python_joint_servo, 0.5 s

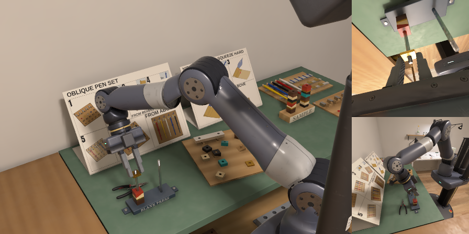R joints -20 59 49 14 102 26, 515 218 141, -53 6 -85, -12 -99 1, 25. Torso joints 531. Base. Camera -283 668 876, 68 -52 -52, -63 -78 -4
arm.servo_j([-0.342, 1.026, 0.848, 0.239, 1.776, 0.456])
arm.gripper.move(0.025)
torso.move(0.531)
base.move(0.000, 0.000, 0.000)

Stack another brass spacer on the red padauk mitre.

arm.servo_j([-0.342, 1.113, 0.880, 0.235, 1.660, 0.427])
arm.gripper.move(0.000)
